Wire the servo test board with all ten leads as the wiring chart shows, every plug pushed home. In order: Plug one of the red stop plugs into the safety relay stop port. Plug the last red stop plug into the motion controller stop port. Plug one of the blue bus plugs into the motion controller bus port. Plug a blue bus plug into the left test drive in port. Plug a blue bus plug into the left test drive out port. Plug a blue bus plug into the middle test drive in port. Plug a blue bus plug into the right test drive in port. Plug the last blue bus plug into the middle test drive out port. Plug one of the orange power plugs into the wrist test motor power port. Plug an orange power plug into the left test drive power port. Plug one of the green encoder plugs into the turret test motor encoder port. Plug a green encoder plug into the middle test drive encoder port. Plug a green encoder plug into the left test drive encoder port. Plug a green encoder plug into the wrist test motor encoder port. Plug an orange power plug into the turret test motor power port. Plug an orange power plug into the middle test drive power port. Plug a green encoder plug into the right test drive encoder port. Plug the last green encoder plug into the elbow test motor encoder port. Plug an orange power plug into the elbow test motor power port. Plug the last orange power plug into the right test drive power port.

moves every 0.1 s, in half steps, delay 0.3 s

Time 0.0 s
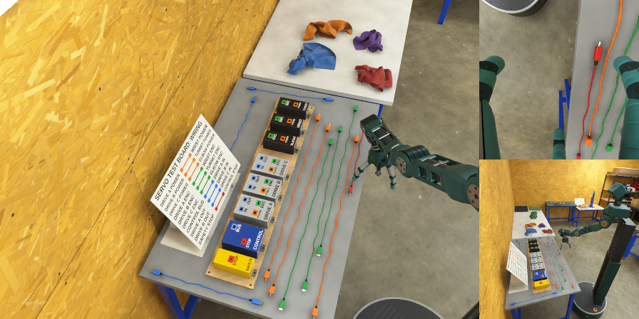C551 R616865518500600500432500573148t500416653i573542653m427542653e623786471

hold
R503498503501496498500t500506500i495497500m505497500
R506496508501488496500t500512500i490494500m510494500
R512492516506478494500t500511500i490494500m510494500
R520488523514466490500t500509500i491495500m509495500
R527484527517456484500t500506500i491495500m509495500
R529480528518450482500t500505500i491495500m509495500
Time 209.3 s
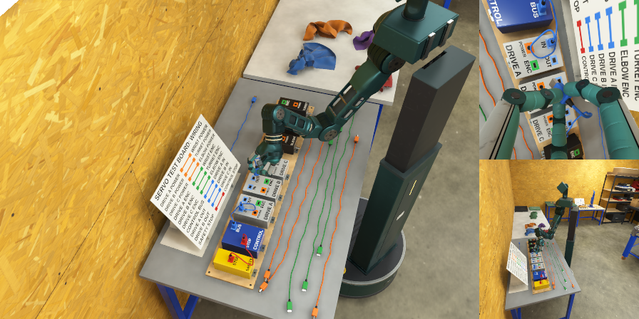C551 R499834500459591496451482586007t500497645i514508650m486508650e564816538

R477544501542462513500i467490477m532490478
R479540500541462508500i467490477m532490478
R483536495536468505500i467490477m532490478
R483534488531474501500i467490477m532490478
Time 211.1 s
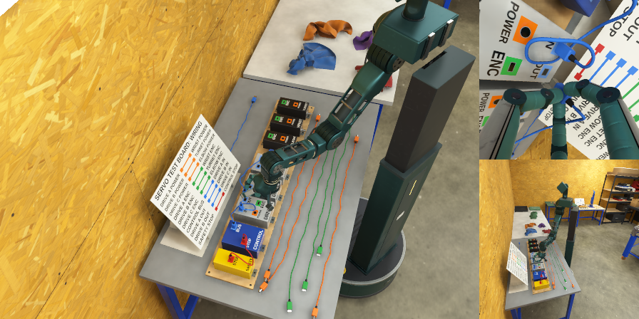C551 R489859495438576520428435523007t500497645i514508650m486508650e565812524

R510472522491538508500i467490477m532490478
R515466527489548509500i467490477m532490478
R518460529487552509500i467490477m532490478
R521458527483556507500i467490477m532490478
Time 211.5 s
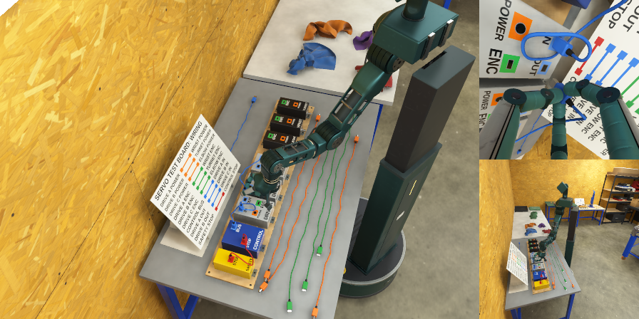C551 R489857496439576524431435531007t500497645i514508650m486508650e566812524

R524458524481556509500i467490477m532490478
R523458520479554508500i467490477m532490478
R524456518475554507500i467490477m532490478
R519452514469550505500i467490477m532490478
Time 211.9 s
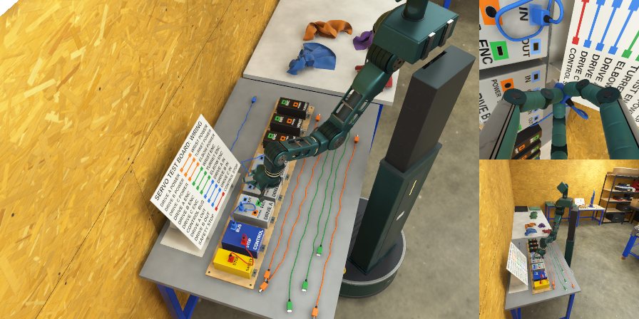C551 R493849502446575538453436560007t500497645i514508650m486508650e568814526

R512450514463546503500i467490477m532490478
R505450516458538502500i467490477m532490478
R500448521454532499500i467490477m532490478
R496446526451524496500i467490477m532490478
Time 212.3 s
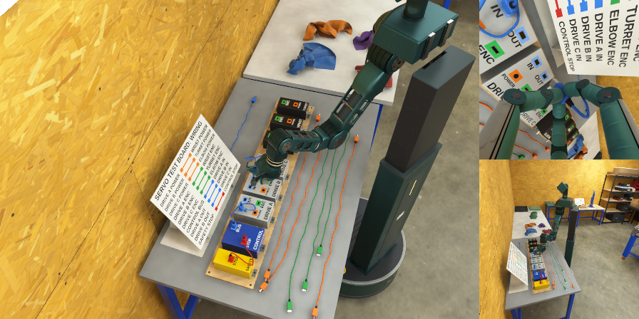C551 R498839506459581542484449584007t500497645i514508650m486508650e568815528

R493444529451518496500i467490477m532490478
R498444529454510494500i467490477m532490478
R503442526456502495500i467490477m532490478
R508442523459496496500i467490477m532490478
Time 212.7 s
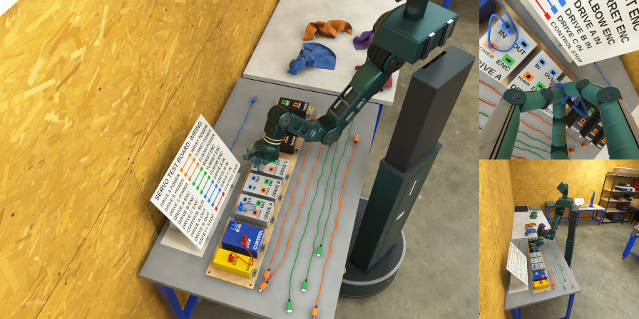C551 R499828510468592521506480598007t500497645i514508650m486508650e564815535

R513442519461490498500i467491477m532490478
R519444512465484500500i467491477m532491478
R524446505469480499500i467491477m532491478
R523448494470478497500i467491477m532491478
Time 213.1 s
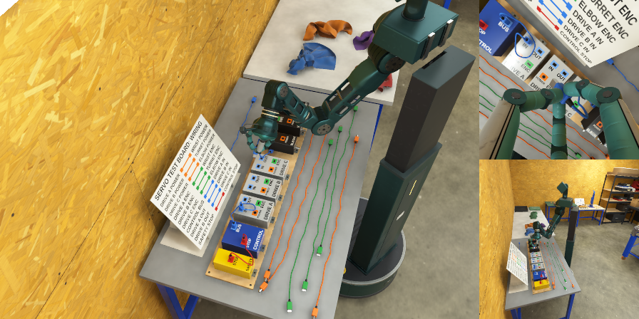C551 R499816514472595491509512599007t500497645i514508650m486508650e559814545

R520452483470476495500i467491477m532491478
R511460472467478490500i467491477m532491478
R501468463465482485500i467491477m532491478
R486480456466490481500i467491477m532491478
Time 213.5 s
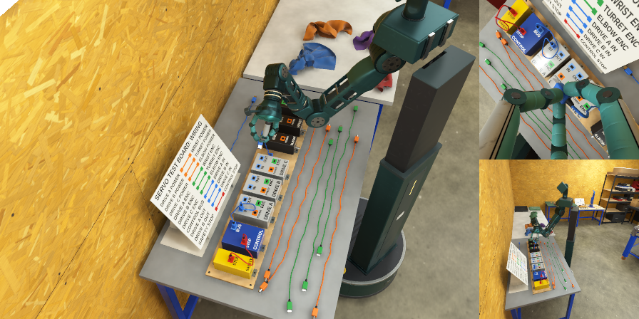C551 R504804515475590465496536593007t500497645i514508650m486508650e556812553

R477494453470498481500t500501499i467491477m532491478
R473508452475502480500i467491477m532491478
R473520450481504482500i467491477m532491478
R480528450488504484500i467491478m532491479
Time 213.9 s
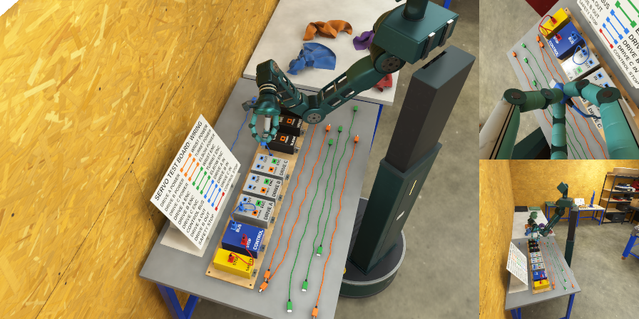C551 R504797507490580441490558581007t500497645i514508650m486508650e553809555

R486532450493502488500i467491478m532491479
R490534449500498494500i467491478m532491479
R494538450506494500500i467491478m532491479
R496538453517488507500i467491478m532491479
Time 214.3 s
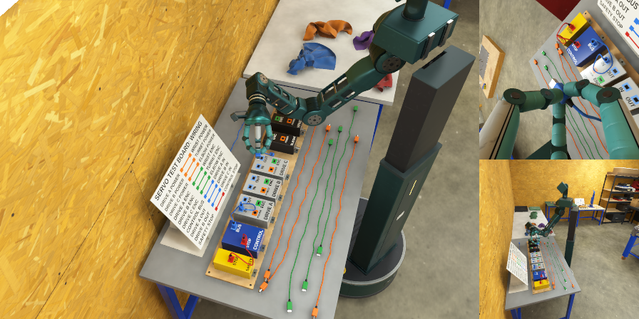C551 R500800496500572431500569572007t500497645i514508650m486508650e553809552

R497536455527484514500i467491478m532491479
R493530460533480523500i467491478m532491479
R489528467537478528500i467491478m532491479
R484522476541478531500i467491477m532491478
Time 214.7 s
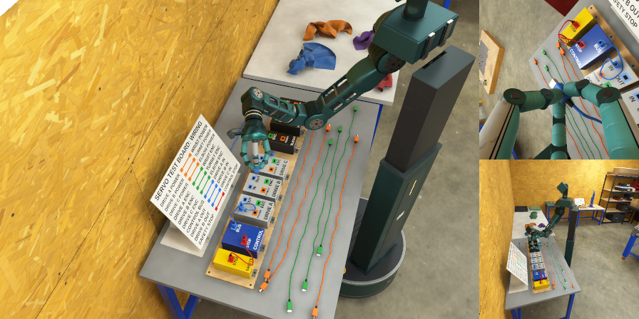C551 R498808485504575434498566575007t500497645i514508650m486508650e553808546

R480518483542478534500i467491477m532491478
R476520495542480534500i467491477m532491478
R474526503543482532500i467491478m532491479
R476534511539484529500i467491478m532491479
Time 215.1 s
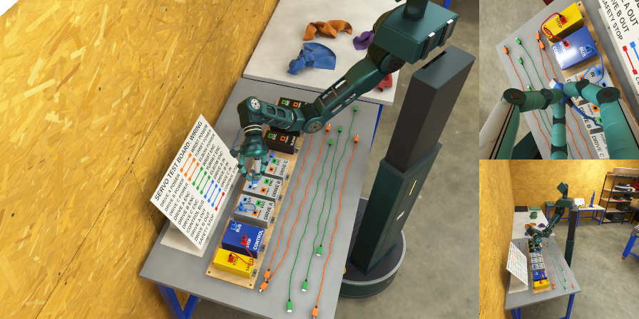C551 R496815479496590457474541588007t500497645i514508650m486508650e549802536

R478540518536484528500i467491477m532491478
R484548526531484522500i467491477m532491478
R487552529528486517500i467491477m532491478
R491554531529486515500i467491477m532491478
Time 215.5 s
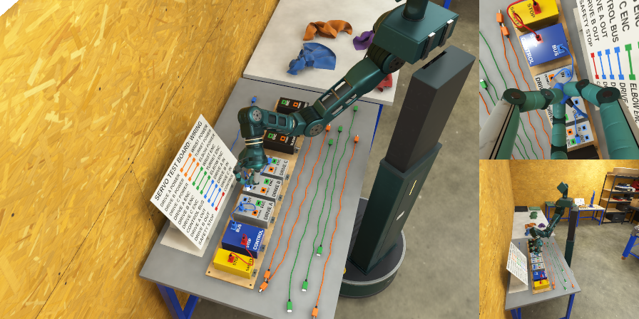C551 R490821480478596483456506590007t500497645i514508650m486508650e548798528

R493554531529484515500i467491477m532491478
R494552532529478515500i467491477m532491478
R497554530533474516500i467491477m532491478
R499552529535470517500i467491477m532491478
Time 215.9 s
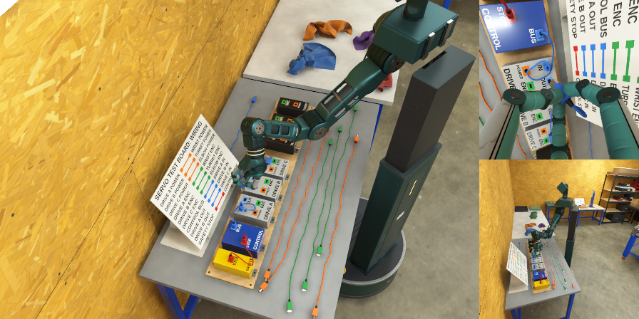C551 R486832486465594501447480583007t500497645i514508650m486508650e551801526

R501550525537464515500i467491477m532491478
R503546518538462514500i467491477m532491478
R507542512536462511500i467491477m532491478
R509536505529466509500i467491477m532491478
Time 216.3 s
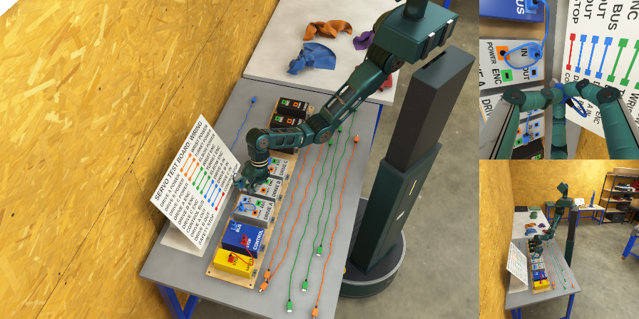C551 R485843493453587515437456564007t500497645i514508650m486508650e556805526

R513536498521476506500i467491477m532491478
R515532492511486504500i467491477m532491478
R513528491506494502500i467491477m532491478
R509520492i467491477m532491478
